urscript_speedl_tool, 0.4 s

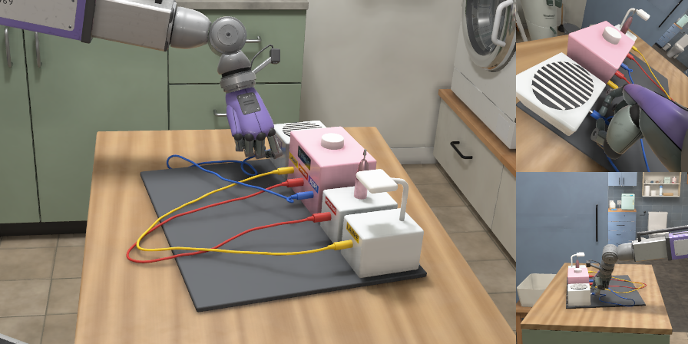R 32 637 1353, 8 97 23, 36 18 -91, 0, tips 20 37 104, 24 57 104, 7 33 70, -8 29 64, -17 31 56. Base. Camera 675, 2 44 90, 100 -4 0

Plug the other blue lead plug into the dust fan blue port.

speedl(in_tool([0.001, 0.000, 0.001, 0.00, 0.00, 0.00]), a=5)
rq_move(255)
set_thumb([0.000, 0.000, 0.000])
set_index([-0.002, 0.006, 0.006])
set_middle([0.000, 0.000, 0.000])
set_ring([0.000, 0.000, 0.000])
set_little([0.000, 0.000, 0.000])
set_base([0.000, 0.000, 0.000])
